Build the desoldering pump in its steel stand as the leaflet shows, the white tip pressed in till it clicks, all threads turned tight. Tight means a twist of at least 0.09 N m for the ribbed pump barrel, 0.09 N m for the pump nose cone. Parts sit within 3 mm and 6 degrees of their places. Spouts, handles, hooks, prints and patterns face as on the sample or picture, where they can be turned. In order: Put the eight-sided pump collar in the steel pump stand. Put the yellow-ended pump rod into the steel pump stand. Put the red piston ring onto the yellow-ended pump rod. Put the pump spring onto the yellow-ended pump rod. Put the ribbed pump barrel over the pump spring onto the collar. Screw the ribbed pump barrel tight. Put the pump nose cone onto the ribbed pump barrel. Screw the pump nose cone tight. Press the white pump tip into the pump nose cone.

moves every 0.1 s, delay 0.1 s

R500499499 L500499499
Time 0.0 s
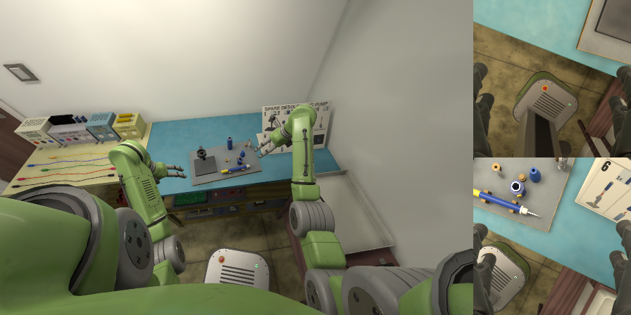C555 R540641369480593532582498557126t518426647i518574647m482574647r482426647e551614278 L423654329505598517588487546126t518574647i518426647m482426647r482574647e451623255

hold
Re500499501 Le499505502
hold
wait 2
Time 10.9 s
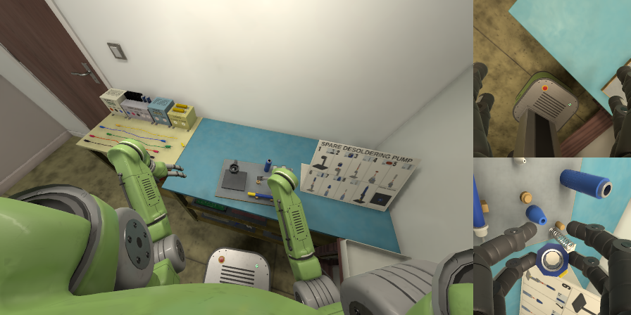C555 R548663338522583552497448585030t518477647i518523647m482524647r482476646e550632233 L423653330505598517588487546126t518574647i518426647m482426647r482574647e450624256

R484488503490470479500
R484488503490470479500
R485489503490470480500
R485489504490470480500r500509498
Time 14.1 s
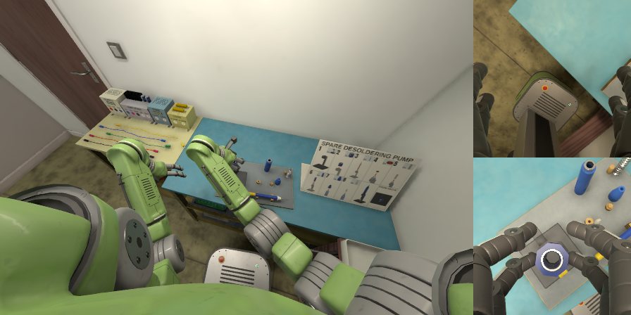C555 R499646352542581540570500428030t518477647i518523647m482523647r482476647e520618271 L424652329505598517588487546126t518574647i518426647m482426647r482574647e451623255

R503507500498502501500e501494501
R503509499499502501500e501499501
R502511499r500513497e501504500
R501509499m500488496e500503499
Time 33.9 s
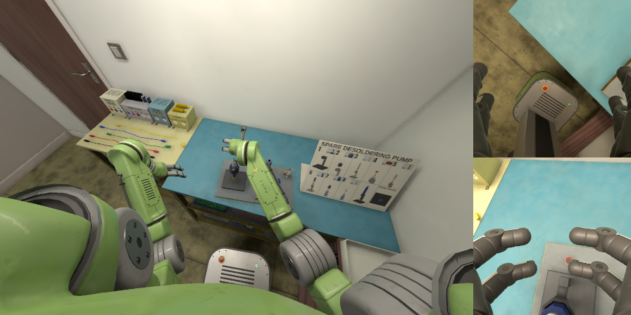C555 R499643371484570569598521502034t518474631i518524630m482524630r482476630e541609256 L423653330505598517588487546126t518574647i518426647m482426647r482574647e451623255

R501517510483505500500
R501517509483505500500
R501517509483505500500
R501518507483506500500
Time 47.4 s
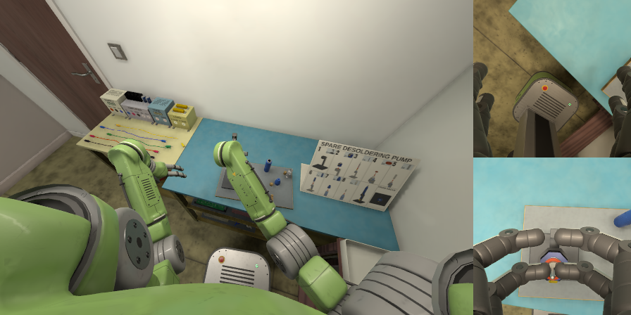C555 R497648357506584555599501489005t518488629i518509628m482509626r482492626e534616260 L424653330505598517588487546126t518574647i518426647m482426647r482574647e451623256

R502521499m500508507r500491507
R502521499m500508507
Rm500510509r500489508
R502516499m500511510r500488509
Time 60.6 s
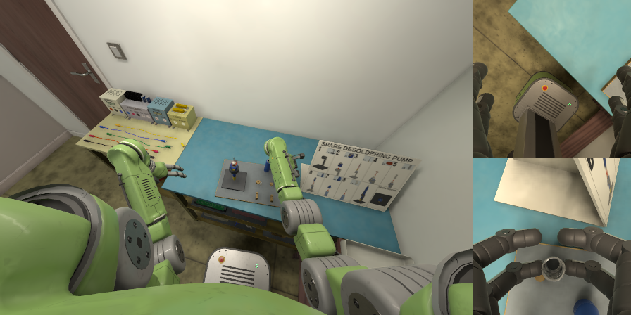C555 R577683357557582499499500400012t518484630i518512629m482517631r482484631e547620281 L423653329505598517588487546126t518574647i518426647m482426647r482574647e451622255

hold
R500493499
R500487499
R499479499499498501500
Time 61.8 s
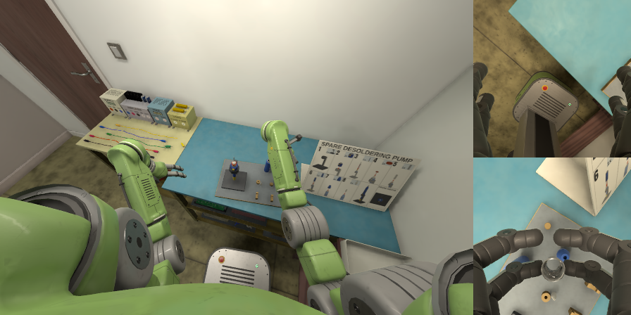C555 R559652357543589516541496409009t518485629i518509628m482517630r482484631e544612273 L424653329505598517588487546126t518574647i518426647m482426647r482574647e451622255

R463463497499477504500
R463464497500478503500
R462465497501478503500
R461466497502477502500e492495499 Le500499500
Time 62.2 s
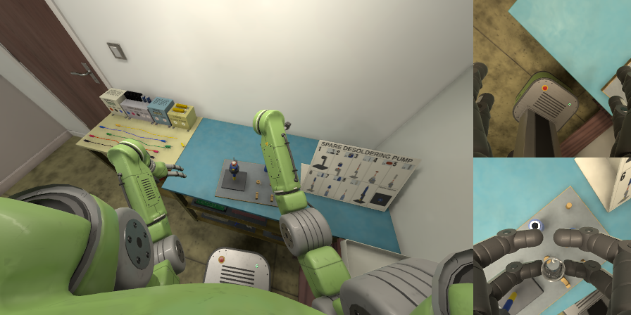C555 R542636356530591528570499429009t518485629i518509628m482517630r482484631e542606269 L424653329505598517588487546126t518574647i518426647m482426647r482574647e451622255

R461467497502477501500e491498501
R461468497503477501500
R460470497504478501500
R458473497504478499500
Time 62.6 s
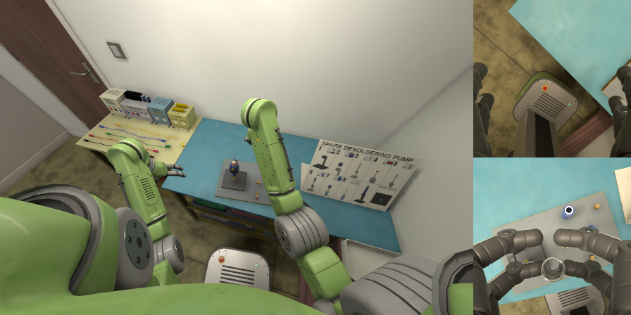C555 R524621356517590540590502457009t518485629i518509628m482517630r482484631e538603268 L424652330505598517588487546126t518574647i518426647m482426647r482574647e451621255

R456476497505478499500
R456485497506479499500
R460495497506481498500
R470509497506484498500
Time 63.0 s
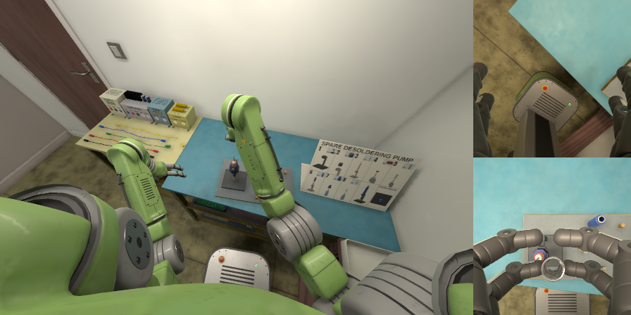C555 R504613356505586551599501488009t518485629i518509628m482517630r482484631e533600268 L424652330505598517588487546126t518574647i518426647m482426647r482574647e451621255

R481520497506486498500
R492521498505490499500
R498515498503493500500
R501508498
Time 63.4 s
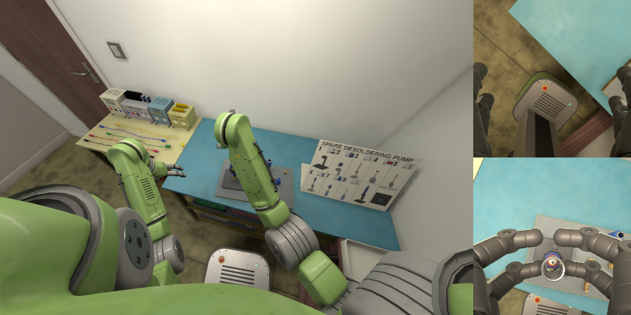C555 R496620355498582557600498507009t518485629i518509628m482517630r482484631e533607264 L424652330505598517588487546126t518574647i518426647m482426647r482574647e451621255

hold
hold
hold
hold
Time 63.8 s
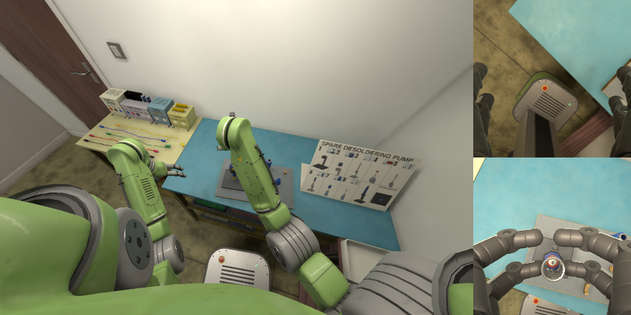C555 R496621355496582557600498509009t518485629i518509628m482517630r482484631e533609262 L424652330505598517588487546126t518574647i518426647m482426647r482574647e451621255

hold
R502499499
hold
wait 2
R501505498
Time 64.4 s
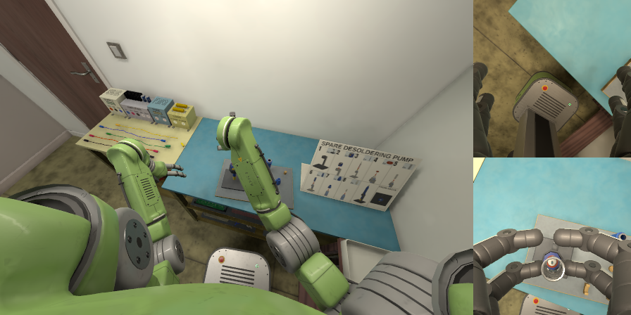C555 R496621355496582557600499508009t518485629i518509628m482517630r482484631e533609263 L424652330505598517588487546126t518574647i518426647m482426647r482574647e451621255

R500510498
R500513498
R501514499
R501516499
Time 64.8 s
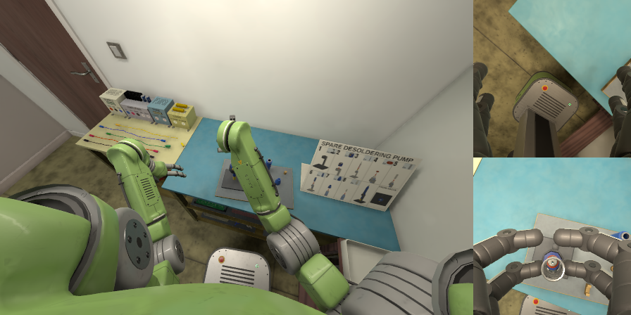C555 R496625355497582557600498508009t518485629i518509628m482517630r482484631e534611262 L424652330505598517588487546126t518574647i518426647m482426647r482574647e451621255

R501515499
R501514498
R501513498
R501511499
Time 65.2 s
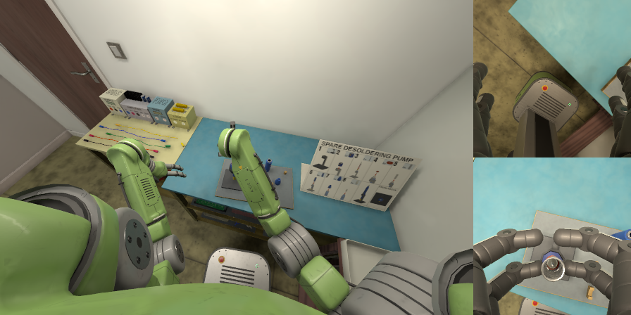C555 R496632355496582557600499508009t518485629i518509628m482517630r482484631e535614260 L424652330505598517588487546126t518574647i518426647m482426647r482574647e451621255

R501508499
R500504499
Re500507501
hold
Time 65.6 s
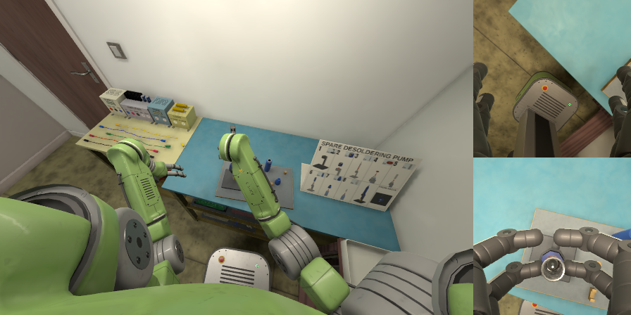C555 R496636355496582557600498508009t518485629i518509628m482517630r482484631e536616259 L424652330505598517588487546126t518574647i518426647m482426647r482574647e451621255

hold
Ri500501500r500507497
Rt500493507i500507507m500499504r500501504
Rt500477516i500527518m500519515r500481515
Rt500457519i500550520m500543518r500456518
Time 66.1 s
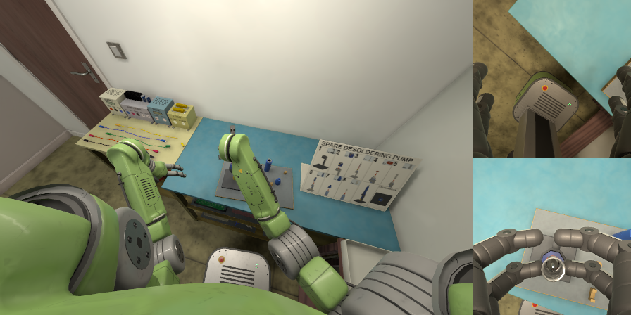C555 R496636355496582557600499508011t518484630i518511629m482517631r482484631e535616259 L424652330505598517588487546126t518574647i518426647m482426647r482574647e451622255

Rt500454511i500556511m500553511r500446511
R501499499t500467503
hold
Rt500491498i500507498m500507498r500493498
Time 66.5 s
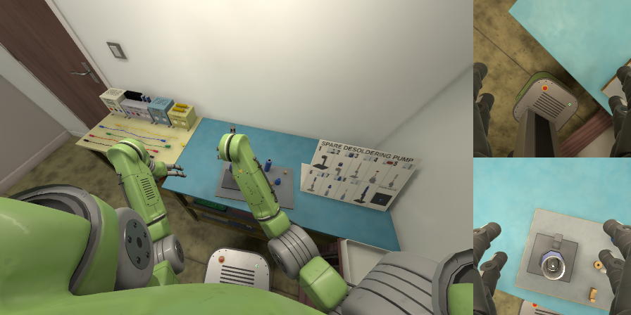C555 R496636355496582557600499508116t518435648i518567648m482567648r482433649e535616259 L424652330505598517588487546126t518574647i518426647m482426647r482574647e451622255

Rr500497499
Ri500502500
Rt500498500
R501496499e500500500 L501496499e500498500
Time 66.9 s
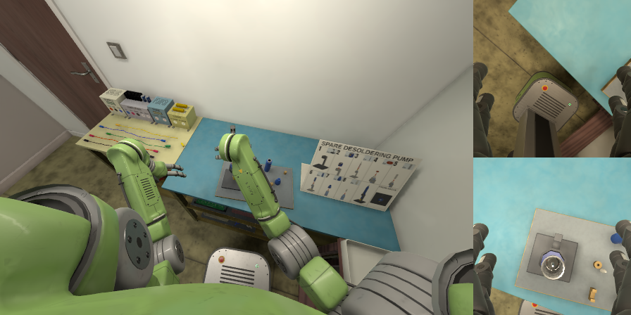C555 R496636355496582557600498508126t518426646i518573646m482574647r482426647e535616259 L424652330505598517588487546126t518574647i518426647m482426647r482574647e451622255

R501489499e500495501 L501488499e500492501
R501483499t500501500e499489501 L500483499e500487501
R501483498e500487501 L500484498e500486501
R501487498e500488500 L501486498e500487500
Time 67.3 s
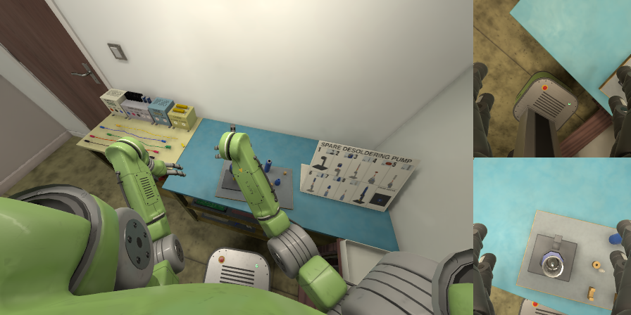C555 R496634355496582557600499508126t518426647i518574647m482574647r482426647e535616260 L423651330505598517588487546126t518574647i518426647m482426647r482574647e451621255

R500488499e501488500 L501487499e500488500
R500488499e501488500 L501488500e500488500
R501489499e501489499 L501489499e500489500
R501494499e502491498 L501493499e501492499
